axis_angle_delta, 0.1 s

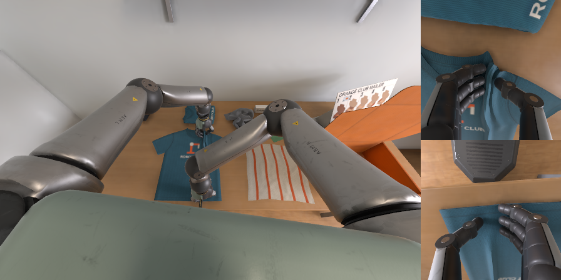R 260 62 840, 0 0 -100, -13 99 0, 25, tips 0 -22 144, 23 21 146, 0 21 146, -23 21 146. L 630 112 838, 0 0 -100, 13 -99 0, 15, tips 0 15 142, 23 -17 145, 0 -18 145, -23 -18 145. Base. Head 7 57. Camera 125 10 1565, 53 7 -84, 13 -99 0

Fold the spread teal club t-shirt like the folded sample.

right position: 0.0 0.0 0.0; gripper: 1.8; thumb: 0.0 0.8 -0.2; index: 0.0 -0.4 -0.1; middle: 0.0 -0.4 -0.1; ring: 0.0 -0.4 -0.1
left position: 0.0 0.0 -0.1; rotation: 0.94 0.34 0.00 0.1; gripper: 2.3; thumb: 0.0 0.6 0.3; index: 0.0 -0.2 0.1; middle: 0.0 -0.2 0.2; ring: 0.0 -0.3 0.1
head: 0.1 0.0
